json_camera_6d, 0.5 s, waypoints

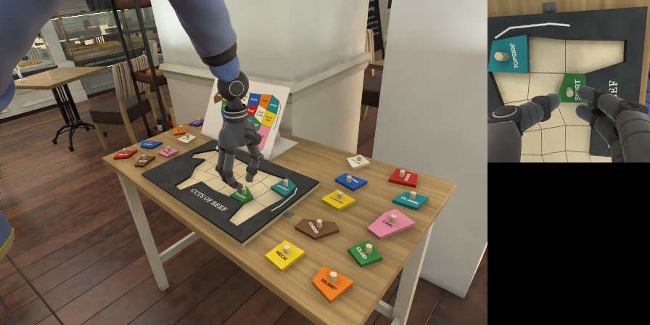R -4 46 853, 8 88 46, -80 33 -49, 23, tips 0 -24 177, 15 22 178, -15 22 178. Base. Camera 529, -10 -86 -49
{"arm": {"position": [-0.004, 0.046, 0.853], "rotation": [0.589, 0.332, -0.737, -0.804, 0.334, -0.492], "gripper": 0.023, "thumb": [0.000, -0.024, 0.177], "index": [0.015, 0.022, 0.178], "middle": [-0.015, 0.022, 0.178]}, "base": [0.000, 0.000, 0.000]}

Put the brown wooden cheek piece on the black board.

{"arm": {"position": [0.080, 0.053, 0.774], "rotation": [0.590, 0.337, -0.734, -0.803, 0.348, -0.485], "gripper": 0.023, "thumb": [0.000, -0.023, 0.177], "index": [0.015, 0.022, 0.178], "middle": [-0.015, 0.022, 0.178]}, "base": [0.000, 0.000, 0.000]}
